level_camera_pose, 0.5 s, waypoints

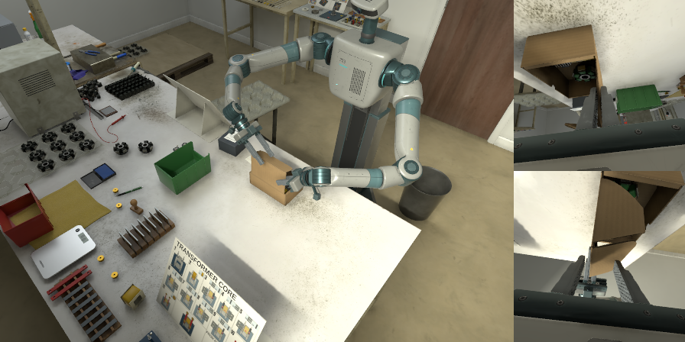R 35 1021 1103, 58 64 -51, 66 0 75, 59. L 99 1093 1026, -56 64 52, -68 -1 -74, 8. Base. Camera 2015, 0 71 71, 100 1 0
R509755526558564449566500575059 L525773507444564552432499426008 B500500500

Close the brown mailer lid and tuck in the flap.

R509755527557564449566500575059 L534764497443564551434500425019
